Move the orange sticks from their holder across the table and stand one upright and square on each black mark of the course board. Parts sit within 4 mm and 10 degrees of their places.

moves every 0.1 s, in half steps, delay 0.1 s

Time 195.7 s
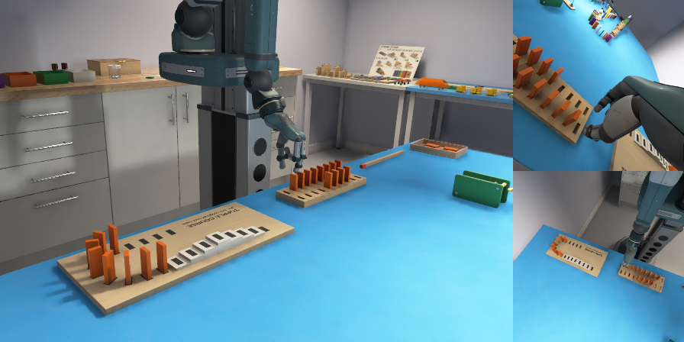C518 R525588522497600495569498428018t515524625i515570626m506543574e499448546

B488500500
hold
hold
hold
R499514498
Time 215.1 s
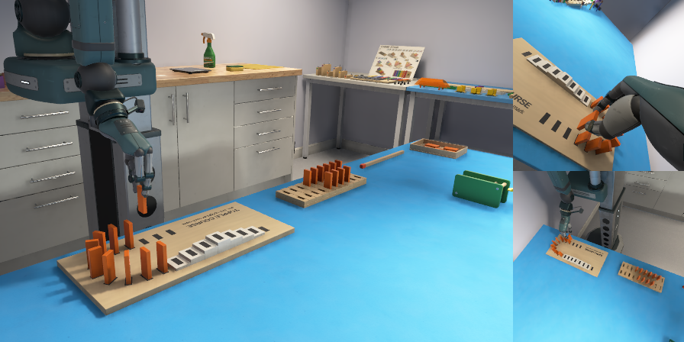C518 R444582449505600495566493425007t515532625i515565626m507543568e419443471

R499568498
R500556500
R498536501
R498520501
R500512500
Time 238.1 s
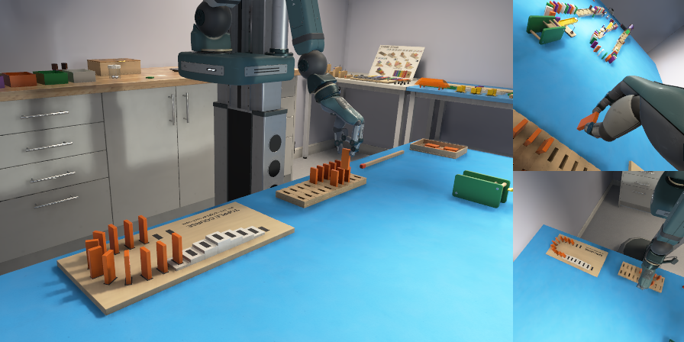C518 R559577519501600499569498428009t515529624i516562625m507544568e512443563

B504500500
B511500500
B521500500
B529500500
B537500500
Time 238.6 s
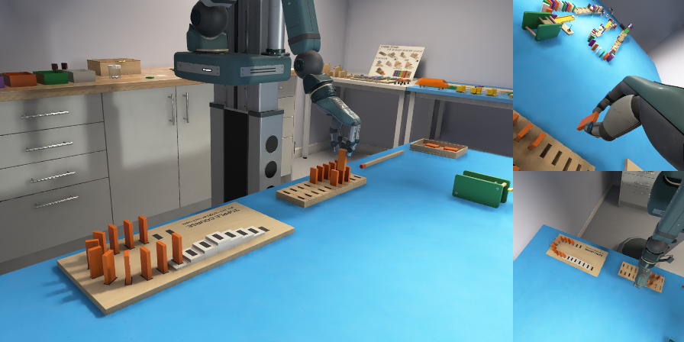C518 R552577512501600499569498427009t516529625i515562626m507544568e506443557

B544500500
B551500501
B557500501
B562500500
B566500500
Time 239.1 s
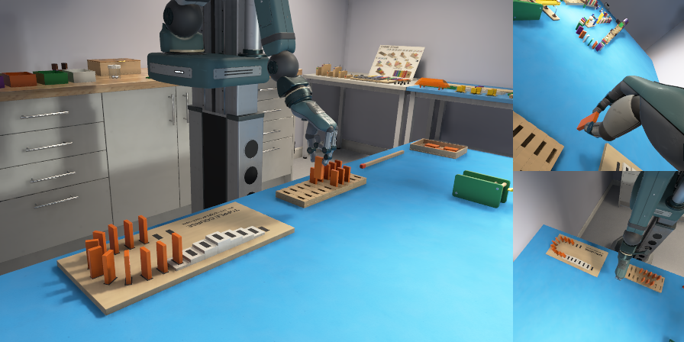C518 R531577492501600499569498428009t516529625i515562626m507544568e486443538

B569500500
B572500501
B573500501
B573500501
B572500500
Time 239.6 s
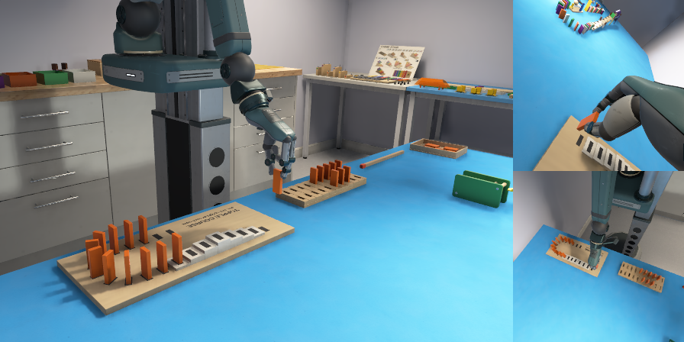C518 R507577468501600499569498428009t516529625i515562626m507544568e460443512

B570500500
B567500500
B563500500
B558500500
B552500500
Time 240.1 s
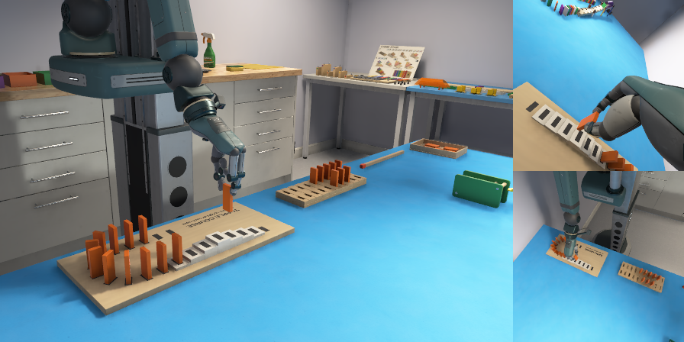C518 R483577444501600499569498428009t516529625i515562626m507544568e435443488

B545500501
B538500501
B530500500
B522500500
B513500500
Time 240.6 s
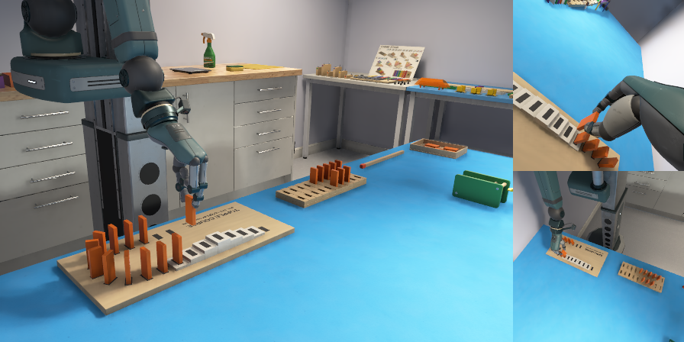C518 R469577430502600499569498428009t516529625i515562626m507544568e422443474

B505500500
hold
hold
hold
R500500500
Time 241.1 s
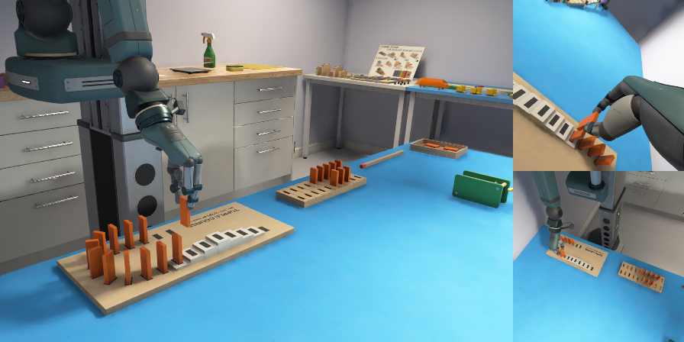C518 R469577430501600499569498428009t516529625i515562626m507544568e421443473

R502500503
R507500508499498498500
R509500511499496498500
R510502513499496498500
R508516509
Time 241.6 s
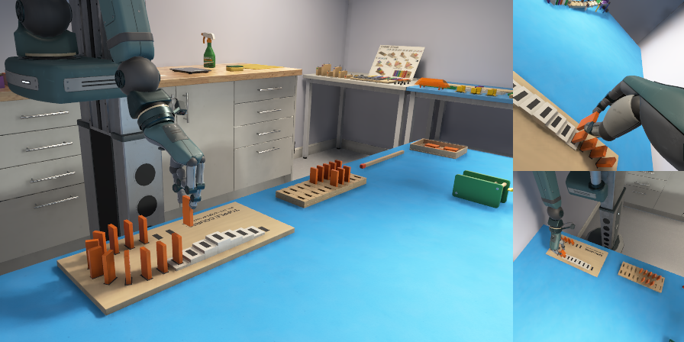C518 R470577432502600498571497429009t516529625i515562626m507544568e422444474

R502534503
R500552500
R500558500
R498548501
R498532501
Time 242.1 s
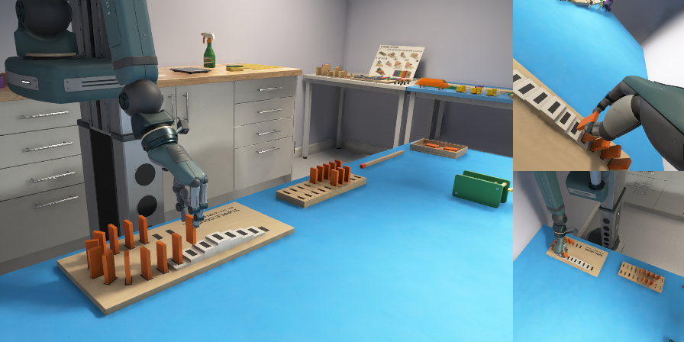C518 R471589432502600498571497429009t516529625i515562626m507544568e427453470

R500520500
R500512500
R500504500
hold
hold
Rt500503499i500497499
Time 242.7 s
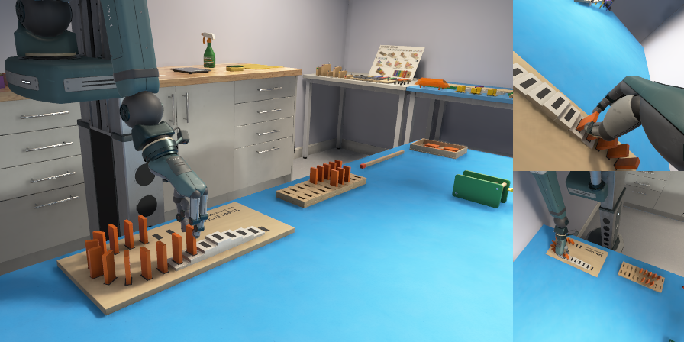C518 R471592432503600498571497429009t515529625i515562626m507544568e428456469

Rt500501500i500499500
Rt500498500i500502500
Rt500496500i500504500
Rt500494500i500508500m500500502
Rt500496500i500506500m500499503
Rt500499500m500499504
Ri500500499m500499503
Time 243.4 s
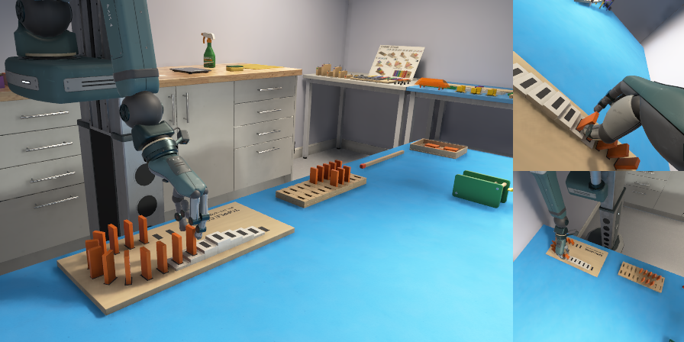C518 R471592432503600498571497429018t515523625i515570626m507543570e428456469

R500492500m500500502
R500478500m500501502
R496468500
R488468500498500501500
R475478501499500503500
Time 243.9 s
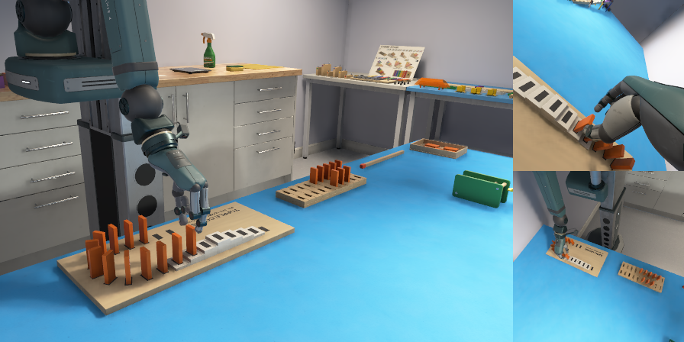C518 R470587432502600498571497429018t515524625i515570625m507543573e426451471

R463490501498502504500
R452496501498502504500
R442500500499502505500
R442500500499502505500
R453500500498502504500
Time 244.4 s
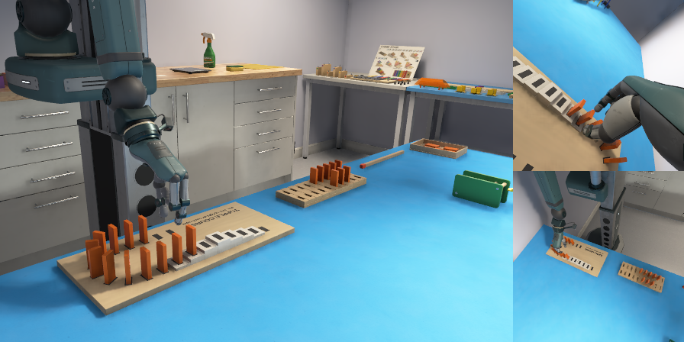C518 R457585432499600496570498428018t515524625i515570625m507544574e421447469

R469500500
R486500499
hold
hold
R500500500500500500500
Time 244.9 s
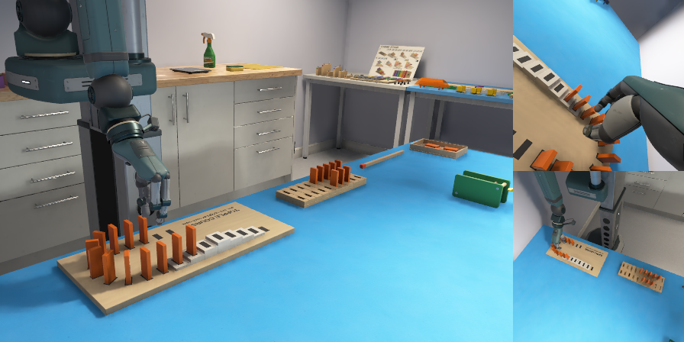C518 R453585432497600495569498428018t515524625i515570625m507544574e419447468

B498500500
B493500500
B486500500
B478500500
B470500500
B462500500
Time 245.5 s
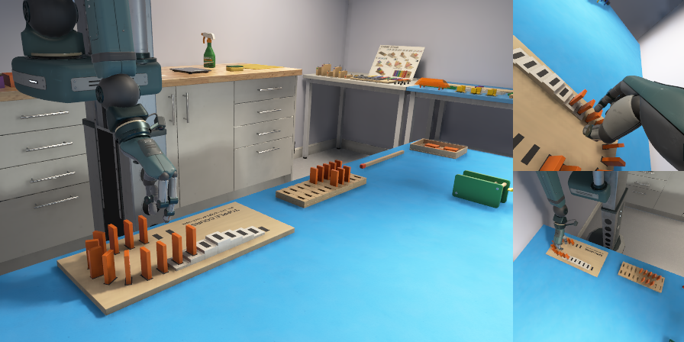C518 R458585437498600495569498428018t515524625i515570625m507544574e425447474

B455500500
B449500500
B444500500
B439500500
B435500500
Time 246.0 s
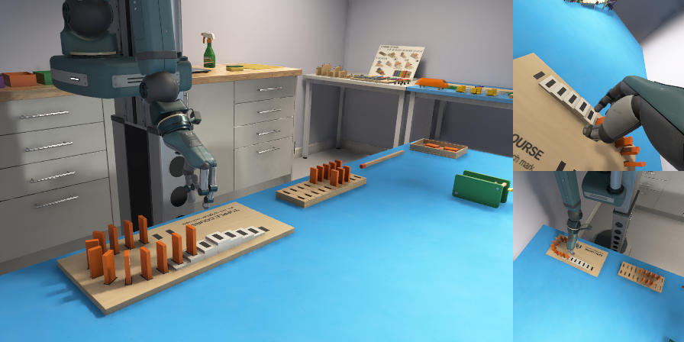C518 R477585455498600495569498428018t515524625i515570625m507544574e445447494

B431500500
B429500500
B427500500
B426500500
B426500500
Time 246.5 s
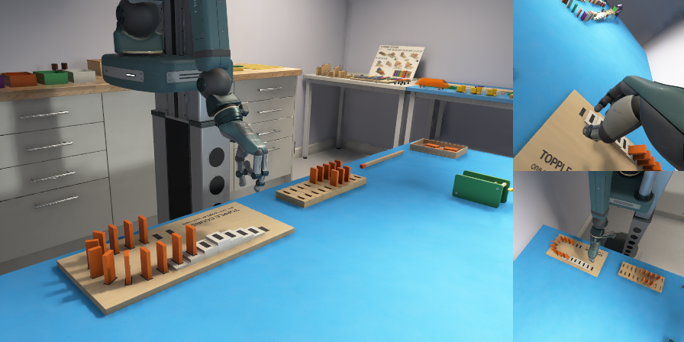C518 R503585481497600495569498428018t515524625i515570625m507544574e472447520

B427500500
B429500500
B431500500
B435500500
B440500500
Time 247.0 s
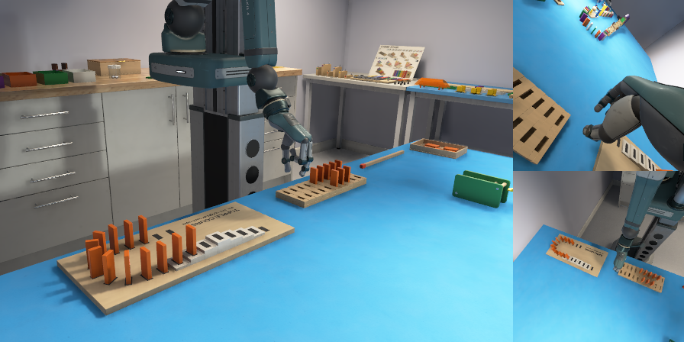C518 R532585510497600495569498428018t515524625i515570625m507544574e498447546

B445500500
B450500500
B456500500
B463500500
B471500500
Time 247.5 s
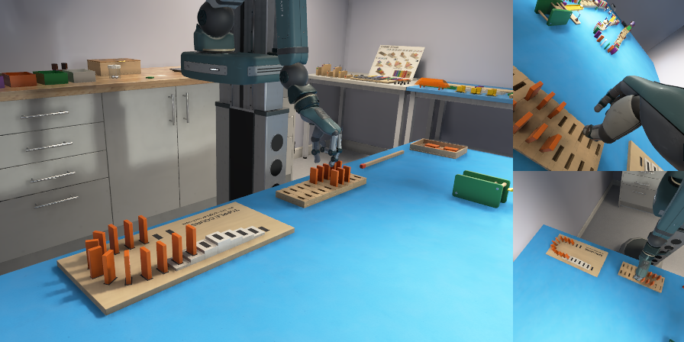C518 R549585527497600495569498428018t515524625i515570625m507544574e516447564

B478500500
B486500500
hold
hold
hold
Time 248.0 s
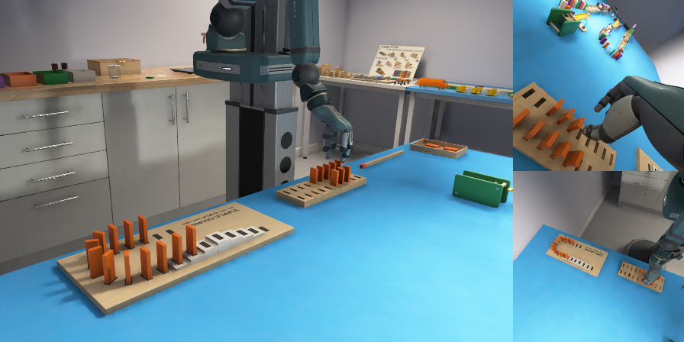C518 R554585532497600495569498428018t515524625i515570625m507544574e520447569

hold
hold
R502526503
R505552504502502499500
R505552504
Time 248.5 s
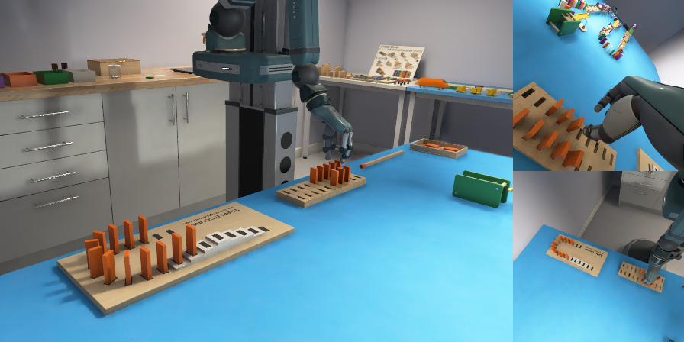C518 R554589533498600495569498428018t515524625i515570625m507544574e522451566

R501534502
R498518501
R500510500
hold
R500502500500500500500
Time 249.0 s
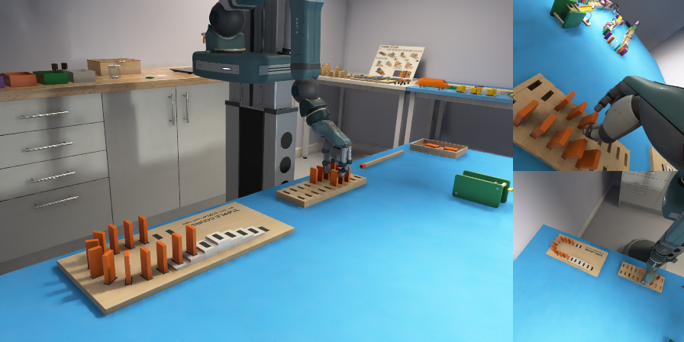C518 R555596533498600496569498427018t515524625i515570625m507544574e524456564

Rt500506500i500497501
hold
Rt500506500i500495500
Rt500505500i500493500
Rt500504500i500493500
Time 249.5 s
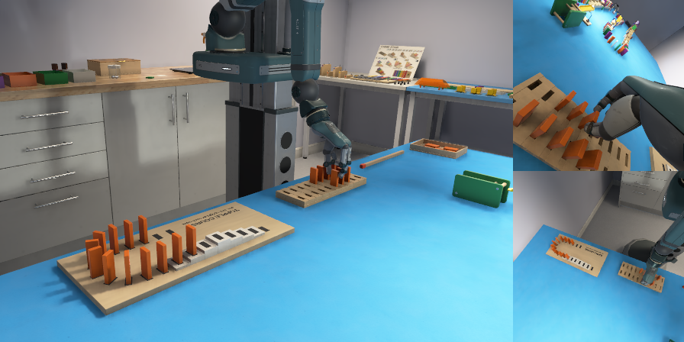C518 R555596533498600496569498427010t515530625i515566626m507544574e524456564

Rt500502499i500497499
Rt500505498i501496498m500500498
Rm500500497
Rt500507499i501494499m500500497
Rm500500497
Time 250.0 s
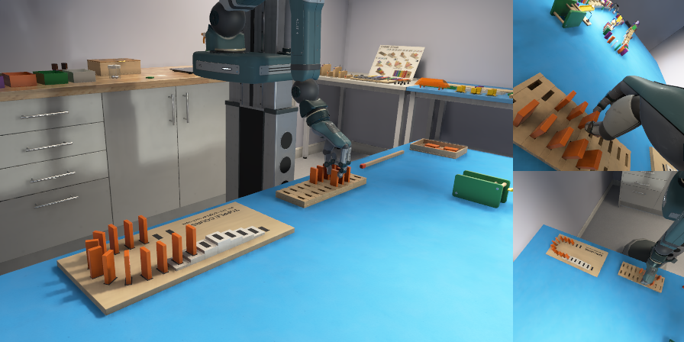C518 R555596533498600496569498427008t515531624i516564625m507544571e524456564

hold
R500498500
R500486500
R500466500
R498436501
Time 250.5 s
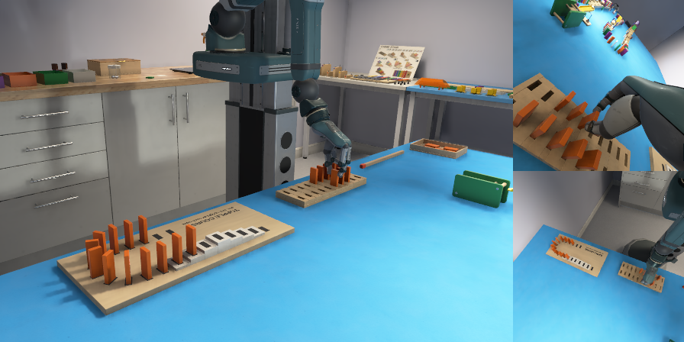C518 R555594533498600496569498427008t515531625i516564626m507544569e523453566

R499416503
R495430512
R491458524500498500500
R484482540500496500500
R477494555500496500500
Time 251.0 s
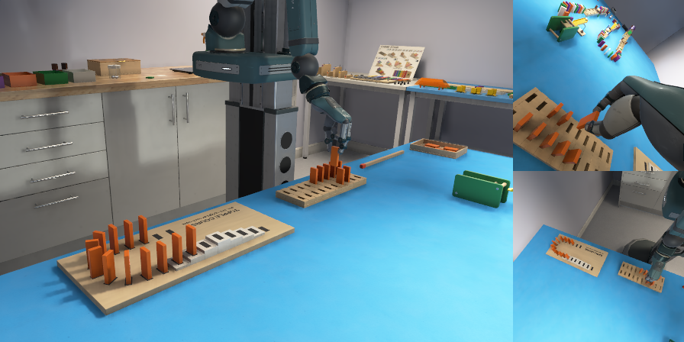C518 R554578536498600496569498428008t515531625i516564626m507544569e518440574

R476500558500494500500
R481500546
R490500527
R497500511
R499502503501500502500
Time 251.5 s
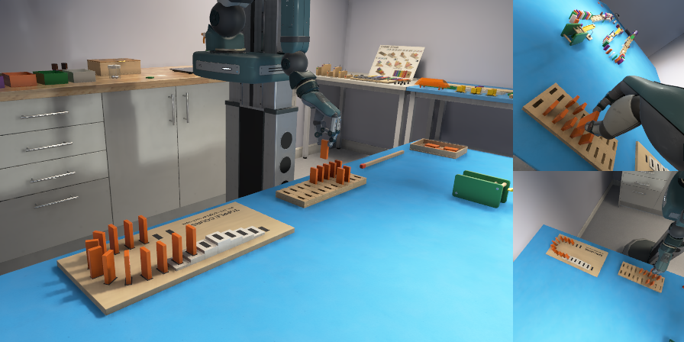C518 R549578547499600495572498430008t515531625i516564626m507544569e518439576

hold
R500500500
R500500500500500500500
B504500500
B511500499
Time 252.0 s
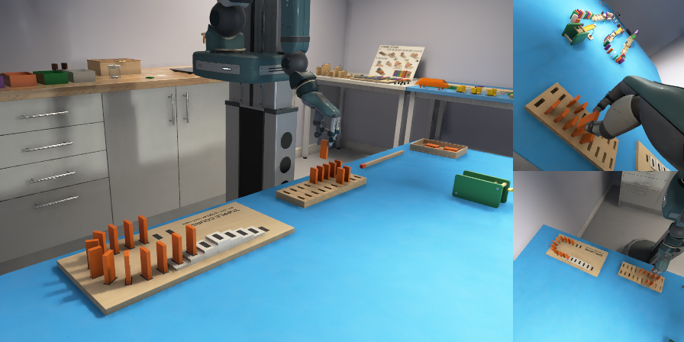C518 R549578547498600496572498430008t515531625i516564626m507544569e518439575

B520500498
B529500498
B537500498
B544500497
B550500496
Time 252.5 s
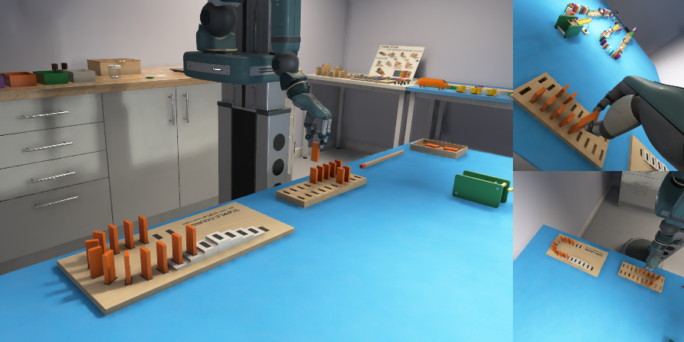C518 R538578537498600496571498430008t515531625i516564626m507544569e506439564

B556500495
B562500495
B566500495
B569500495
B571499494
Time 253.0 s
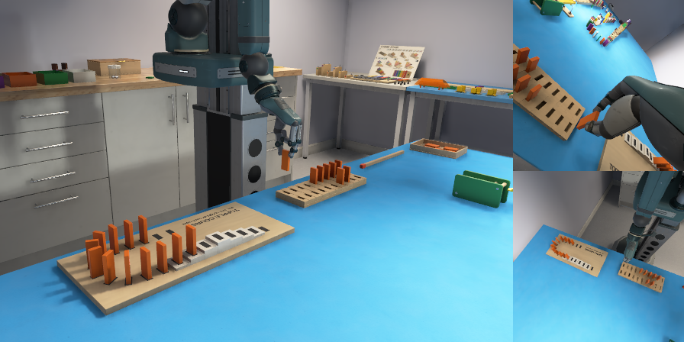C518 R514578514498600496570498429008t515531625i516564626m507544569e481439541

B573499494
Rt501506498m500500499 B573500496
B572500497
R501498502 B570500495
B568500495
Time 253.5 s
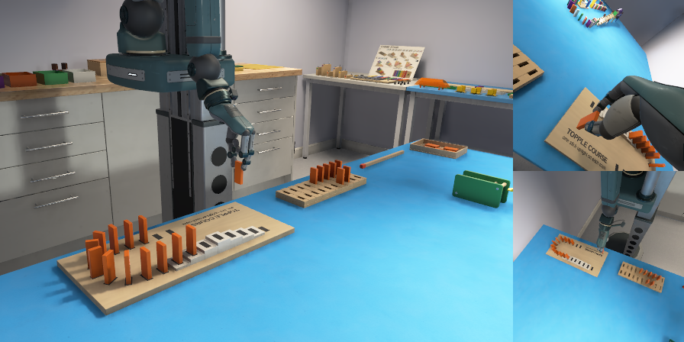C518 R482578484498600496569498427008t515531624i516564626m507544568e452439514

B564500495
B559500495
B554500496
B547500496
B540500496
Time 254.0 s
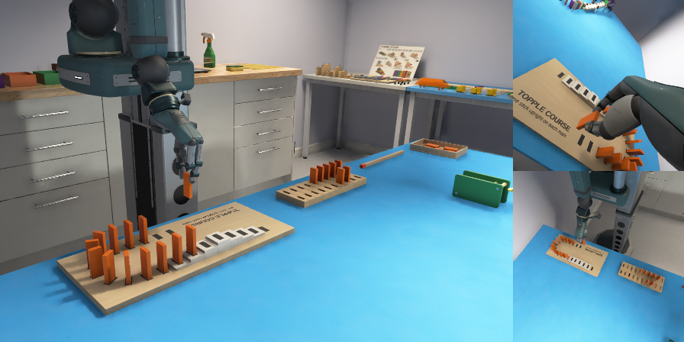C518 R460578465498600496568498426008t515531624i516564626m507544568e429438494

B532500497
B525500499
B516500499
B507500500
hold
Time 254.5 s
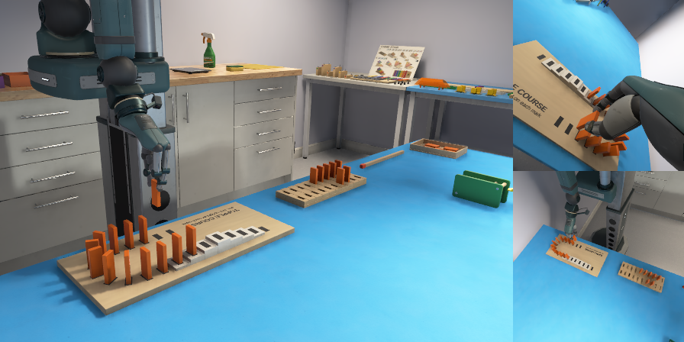C518 R449578455498600496567498426008t515531624i516564626m507544568e420438486

hold
hold
hold
R502516496496500498500
R505536492492500495500
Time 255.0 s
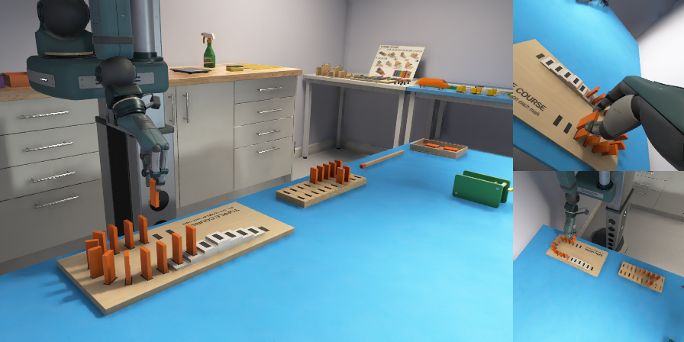C518 R449579455499600495567497426008t515531624i516564626m507544568e421440485

R504560491
R501570495
R498558501
R499536503
R498520501
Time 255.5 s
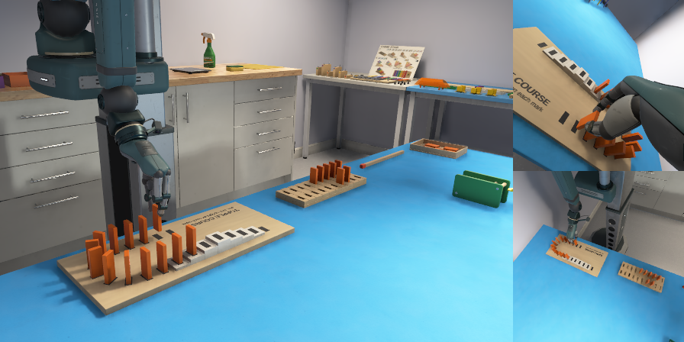C518 R450593454500600493567495426008t515531624i516564626m507544568e427454477

R500512500
hold
R500500500
hold
hold
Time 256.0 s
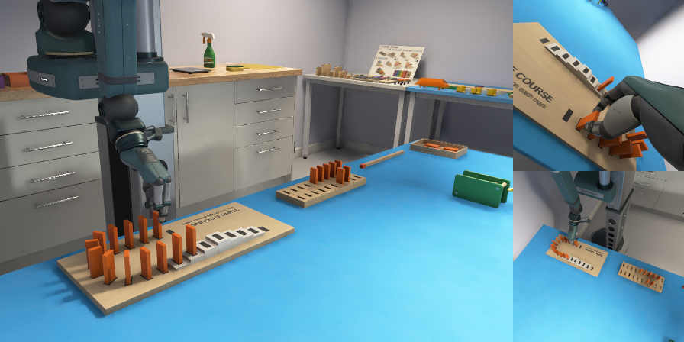C518 R450595454500600493567494426008t515531624i516564626m507544568e428456476

Rt501503499i500497499
Rt501500500i500500501
Rt500498500i500502500
Rt499496500i500504500
Rt499493500i500506499m500500502
